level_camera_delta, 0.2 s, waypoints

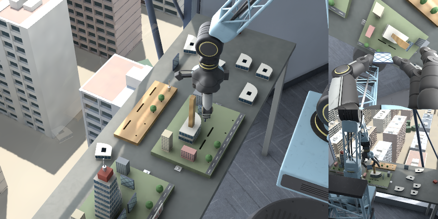R 133 1245 1216, 0 100 3, 0 -3 100, 45, tips 0 -36 176, 30 98 176, 0 32 177, -30 95 176. Base. Camera 1466, 0 72 69, 100 0 0

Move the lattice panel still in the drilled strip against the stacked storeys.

R500554500501532500485t500508498i500500500m500488497r500501499 B500500500
